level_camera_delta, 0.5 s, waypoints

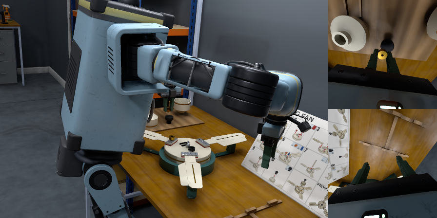R 349 463 908, 0 100 0, -49 0 -87, 74. L 60 575 1620, 0 100 -1, 91 1 42, 23. Base. Camera 668, 2 34 94, 100 -6 0

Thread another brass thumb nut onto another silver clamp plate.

R500500500 L551486407499442500488 B500500500
